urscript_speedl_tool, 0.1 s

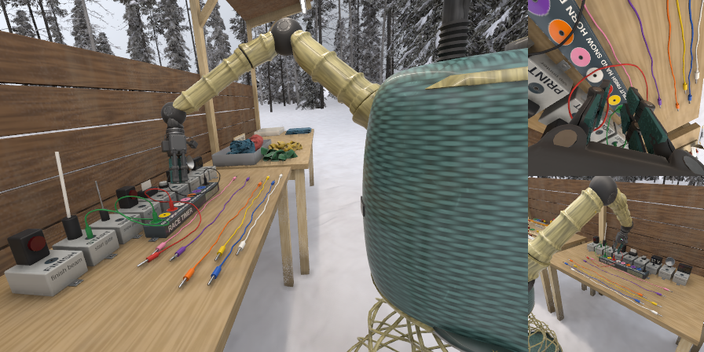R -325 219 895, 1 95 -32, 53 -27 -80, 28. Base. Camera 368, -2 26 97, 100 9 0

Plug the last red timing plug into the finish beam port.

speedl(in_tool([-0.001, 0.055, -0.060, -0.40, 0.01, 0.67]), a=5)
rq_move(190)
set_base([0.000, 0.000, 0.00])
